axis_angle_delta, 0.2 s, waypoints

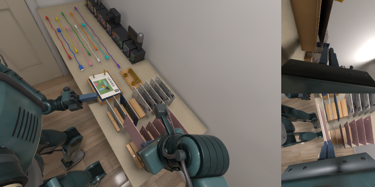R 319 -238 245, -3 34 -94, 99 -12 -7, 1. L 324 85 80, 88 -44 16, -15 5 99, 7. Base. Camera 209 -249 665, 43 31 -85, 74 -65 14

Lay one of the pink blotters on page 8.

right position: 1.2 4.7 0.3; rotation: 0.13 0.99 0.00 6.0; gripper: 0.0
left position: -0.2 0.5 1.6; rotation: -0.06 -1.00 -0.01 9.2; gripper: 2.4
base: 0.0 0.0 0.0
